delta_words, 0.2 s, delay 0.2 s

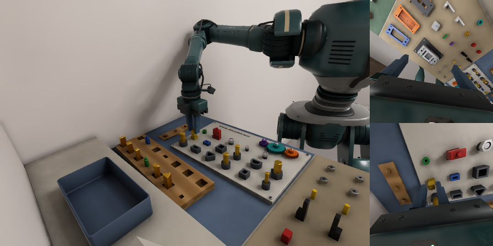R 4 365 682, 0 100 0, 68 0 -74, 24. L 475 149 194, 0 100 0, -95 0 30, 110. Base. Camera 420, -4 44 90, 100 8 0

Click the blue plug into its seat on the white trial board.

R left 73 up 30 near 11 cw 1 open 7 L right 0 B500500500
